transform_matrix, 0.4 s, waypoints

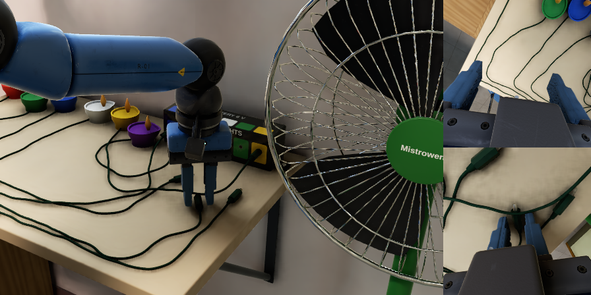R 312 -445 23, 0 1 -100, 24 -97 -1, 24. L 569 41 228, 0 0 -100, 0 -100 0, 94. Base. Camera -432 -538 505, 88 7 -46, 9 -100 2
right matrix: 0.970 0.243 -0.003 0.312 0.243 -0.970 0.005 -0.445 -0.001 -0.006 -1.000 0.023; gripper: 0.024
left matrix: 1.000 0.002 0.000 0.569 0.002 -1.000 0.000 0.041 0.000 0.000 -1.000 0.228; gripper: 0.094
base: 0.000 0.000 0.000

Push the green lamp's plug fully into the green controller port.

right matrix: 0.970 0.243 -0.001 0.312 0.243 -0.970 0.004 -0.444 0.000 -0.004 -1.000 0.015
